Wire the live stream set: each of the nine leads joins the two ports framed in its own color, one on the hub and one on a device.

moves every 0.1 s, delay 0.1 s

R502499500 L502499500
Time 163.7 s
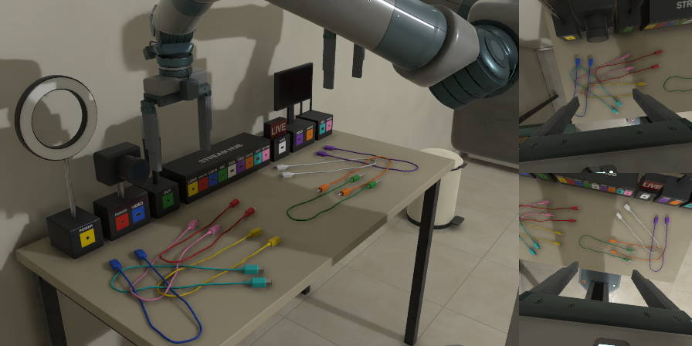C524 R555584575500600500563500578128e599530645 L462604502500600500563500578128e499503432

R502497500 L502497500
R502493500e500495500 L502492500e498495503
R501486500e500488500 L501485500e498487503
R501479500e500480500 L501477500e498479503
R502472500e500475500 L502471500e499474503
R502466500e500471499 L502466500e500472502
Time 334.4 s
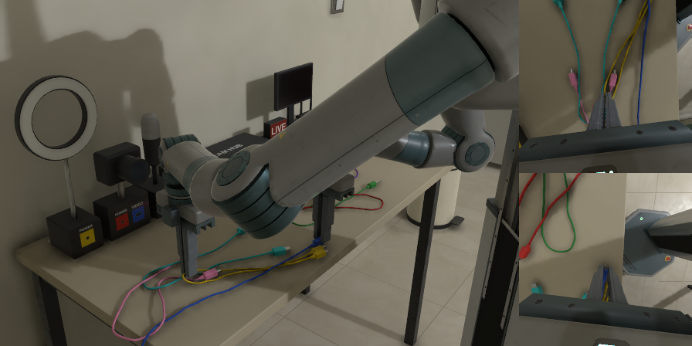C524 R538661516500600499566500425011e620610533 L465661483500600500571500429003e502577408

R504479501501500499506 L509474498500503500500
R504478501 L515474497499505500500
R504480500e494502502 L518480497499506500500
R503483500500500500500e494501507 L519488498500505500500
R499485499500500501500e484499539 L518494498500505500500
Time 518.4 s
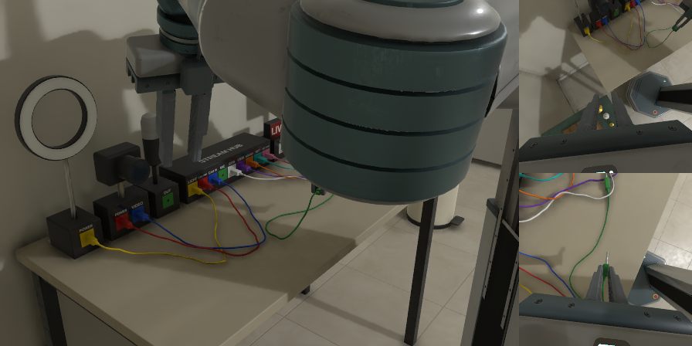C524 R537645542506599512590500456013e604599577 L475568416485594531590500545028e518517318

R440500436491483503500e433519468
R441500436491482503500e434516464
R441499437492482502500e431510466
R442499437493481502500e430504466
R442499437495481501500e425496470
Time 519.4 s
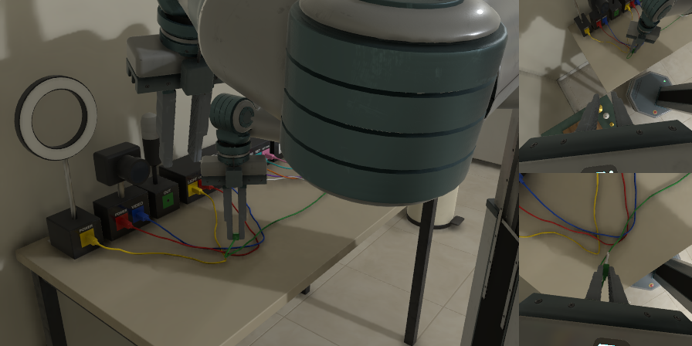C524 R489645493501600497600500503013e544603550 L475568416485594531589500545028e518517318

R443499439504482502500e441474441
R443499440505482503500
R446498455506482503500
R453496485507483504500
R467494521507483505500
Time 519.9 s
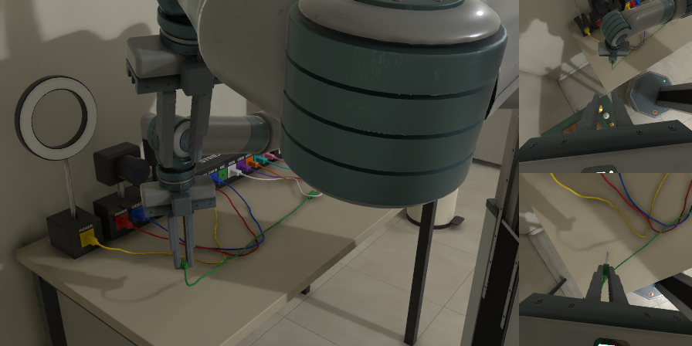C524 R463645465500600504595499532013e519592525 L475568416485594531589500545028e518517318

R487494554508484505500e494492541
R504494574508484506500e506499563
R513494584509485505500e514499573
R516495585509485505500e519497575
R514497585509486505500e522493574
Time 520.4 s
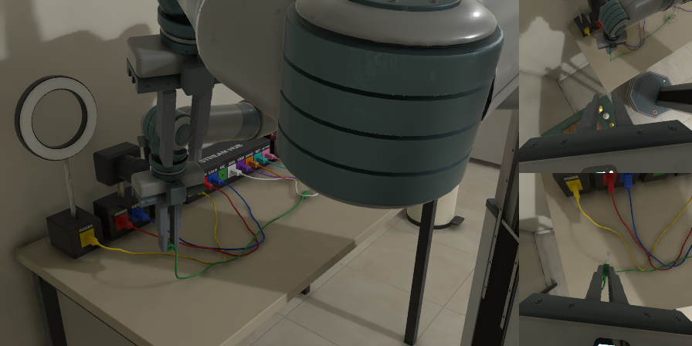C524 R456643485490598514584501554013e517588541 L475568416485594531590500544028e518517318

R511500585509487506500e525489573
R505503586508487506500e527485571
R499507585507488506500e528482566
R494512583507489506500e528482559
R490517576506491506500e528487547
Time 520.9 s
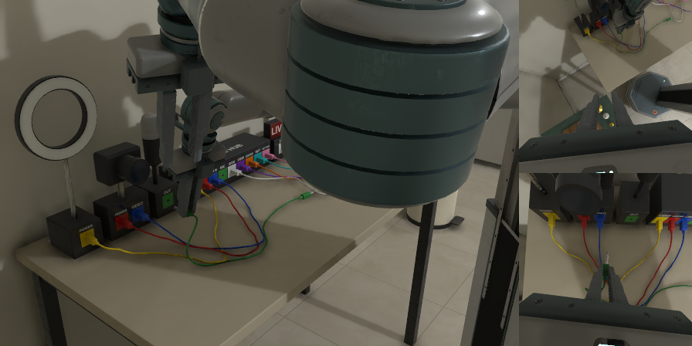C524 R460644520478595522572501569013e528584571 L475568416485594531590500545028e518517318

R487522564505493505500e524491533
R485523549503495504500
R486523532
R489518519
R494511508
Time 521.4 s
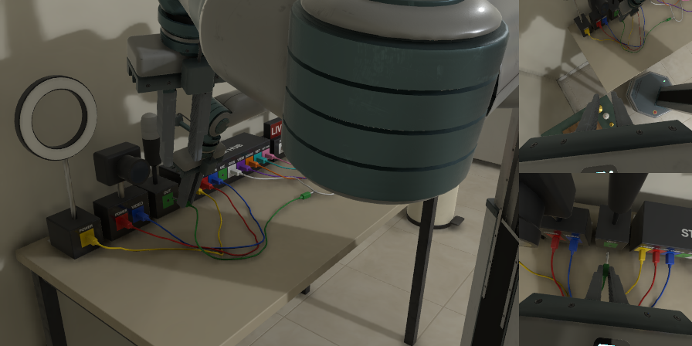C524 R455653545470592526565500576013e537580586 L475568416485594531590500545028e518517318

R498504503
hold
hold
hold
R500500502
R498501503
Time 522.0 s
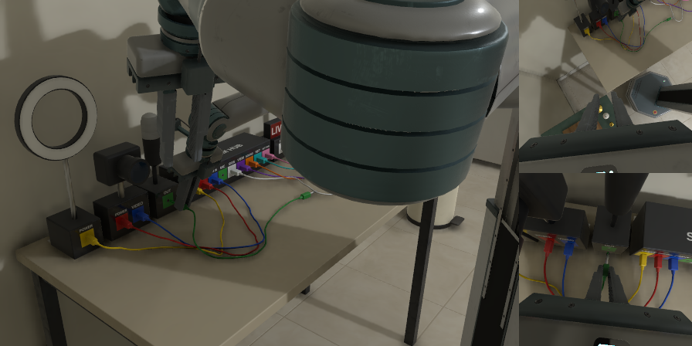C524 R453656548469592526565500576013e538580585 L475568416485594531590500545028e518517318

R497501505
R496500505
R496499505
R496499504
R495499504
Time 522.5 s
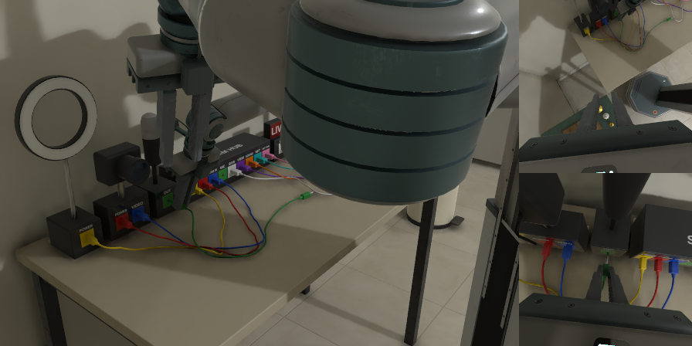C524 R451656550469592526565500576013e537580585 L475568416485594531590500545028e518517318

R495499505
R495499505
R495499505
R495498505
R495498506
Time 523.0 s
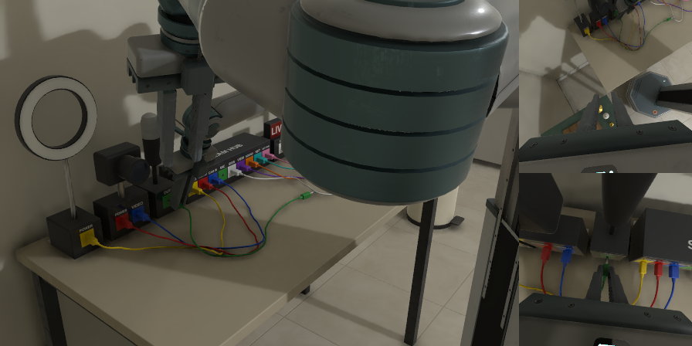C524 R449656551470592525564500576013e536579585 L475568416485594531590500545028e518517318

R494499506
R494499507501500501500
R494499506
R493499507
R492499508
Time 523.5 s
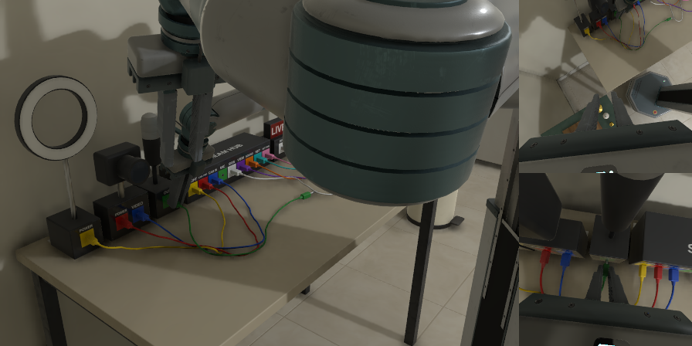C524 R448656552470592525564500576013e536579585 L475568416485594531590500545028e518517318

R490499509
R490499510
R490499510
R490499510
R490499510
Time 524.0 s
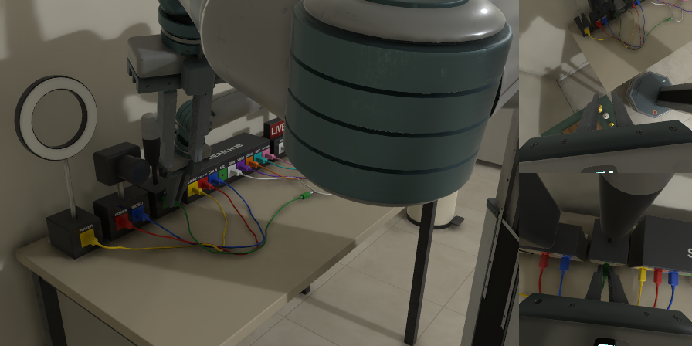C524 R446656554470592525565500576013e535578585 L475568416485594531590500545028e518517318

R489499510
R487499512
R485499513
R499501502500500501500
R499500502501500502500
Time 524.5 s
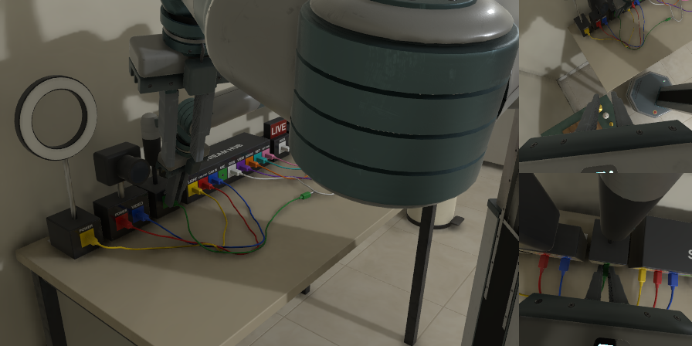C524 R446656554472593524564499577013e534578585 L476568415485594531590500545028e518517318

hold
hold
hold
hold
R499498502501500503510
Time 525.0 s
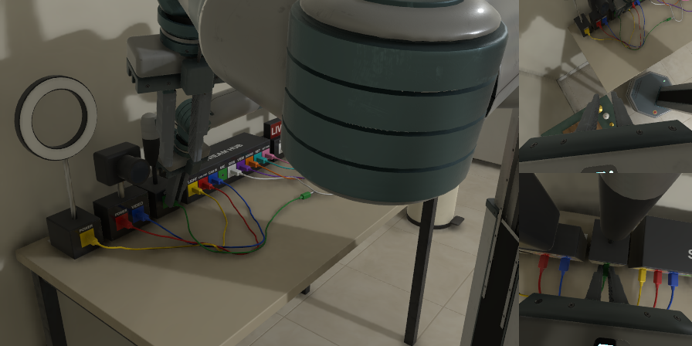C524 R446656554471593525564499577013e534578585 L475568416485594531590500545028e518517318

R500496502501500503509
R502493501
R505489498501500501500
R507483495
R510478494500501500506
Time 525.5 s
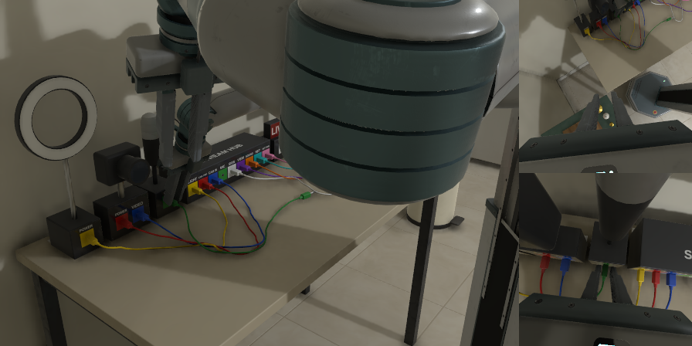C524 R446655554469592526564500576022e535578586 L475568416485594531590500545028e518517318

R519476497500504500500
R532477502500509500500
R550484510499519500500e521501514
R564491517499529500500e529505514
R571498522498538500500e533509511
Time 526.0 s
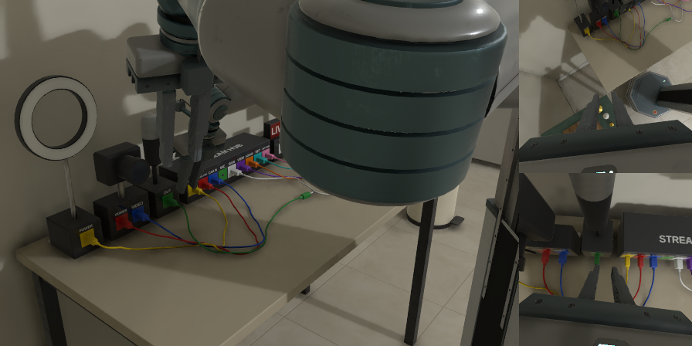C524 R458646554473592529574501567028e540577590 L475568416485594531590500545028e518517318

R572502524498544500500e534513506
R570503524498547500500e534514503
R567503523498548500500e534514502
R566503522498548500500e535513502
R565504522498548500500e538512502
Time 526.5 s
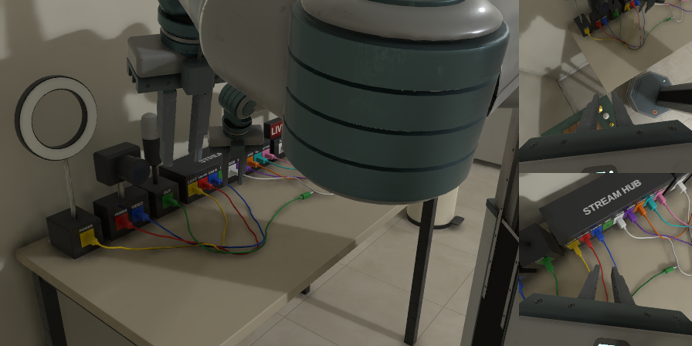C524 R487646563494593537599503510028e555581594 L475568416485594531590500545028e518517318

R566504523499547500500e542509504
R567504523499547500500
R570504524499546500500
R571504524499543500500
R566507522499536501500e557494510
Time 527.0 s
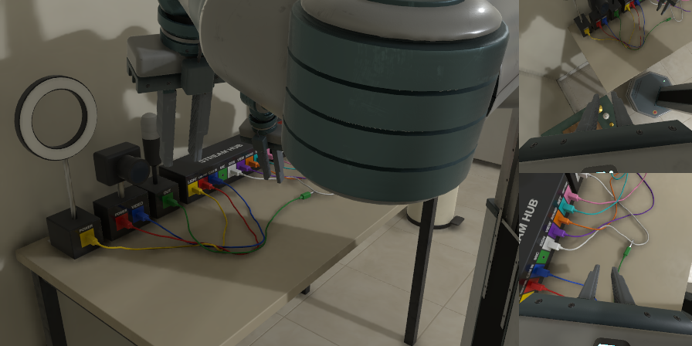C524 R515648573517594530583503445028e574585596 L475568416485594531590500545028e518517318

R556510519499527501500e550491509
R539514513500517500500e535493505
R523516508500509500500
R511513503
hold
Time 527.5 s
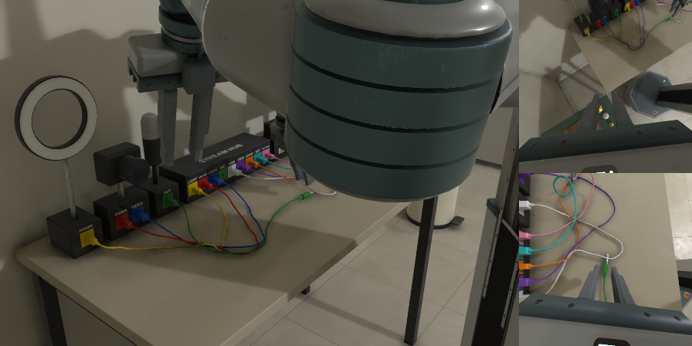C524 R534653579525594522561502421028e594582599 L475568416485594531590500545028e518517318

hold
hold
R501499500
hold
R500503500500500499500
R500509499499499498500
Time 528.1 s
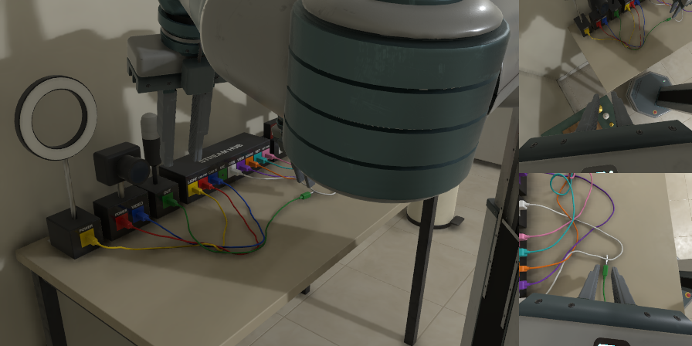C524 R534655579525594522561503421028e595582599 L475568416485594531590500545028e518517318

R501516499499498498500
R501520499499498498500
R501520500
R500516500
R500511500
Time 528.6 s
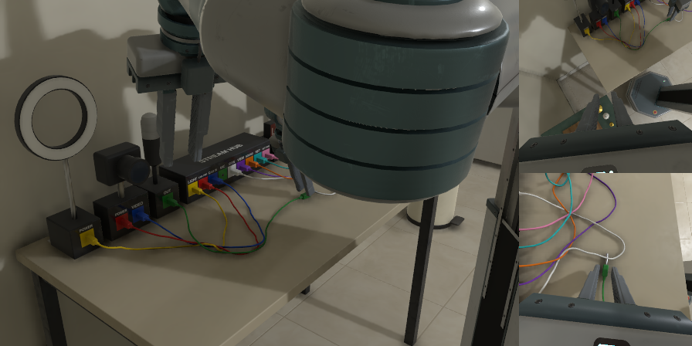C524 R534662579527594522563500422028e594585596 L475568416485594531590500545028e518517318

R500507499
R501504499
hold
hold
hold
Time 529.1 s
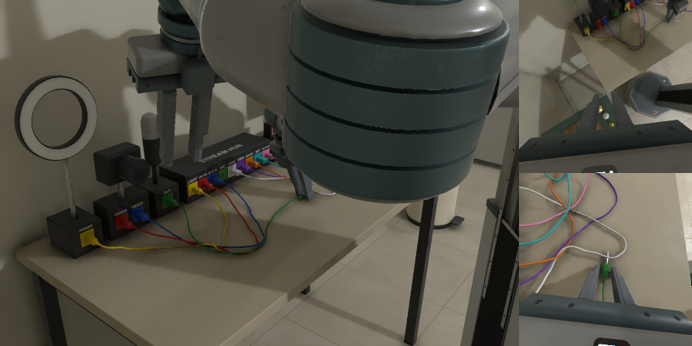C524 R534665579527594522563500422028e594586595 L475568416485594531590500545028e518517318

R501499500500500500472
hold
hold
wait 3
R500489500
R499477501500498500500
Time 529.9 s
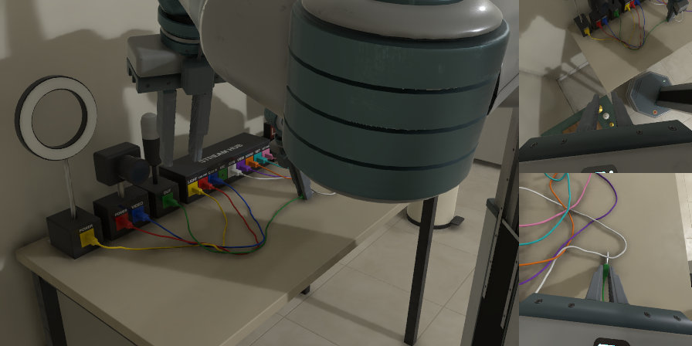C524 R534664579527594522563500422013e594586595 L475568416485594531590500545028e518517318

R492465501500492500500e489488514
R483460502500483500500e480484518
R471465503500470500500
R463474504500460500500
R460485504500454500500
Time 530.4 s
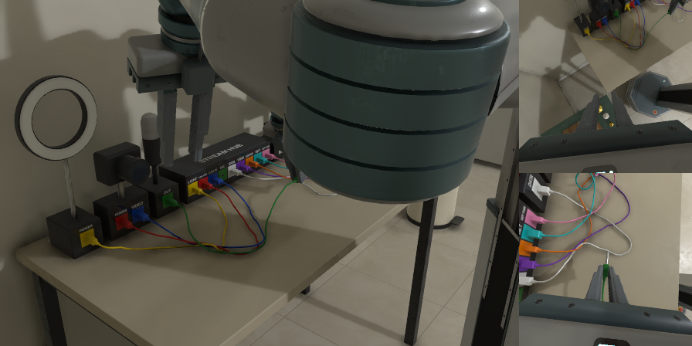C524 R528651580521594527579500439013e589581601 L475568416485594531590500545028e518517318

R460492504500452500500
R462496503500451500500
R463498503500450500500e483476517
R463499504500450500500e486473518
R462500504500450501500e488472518
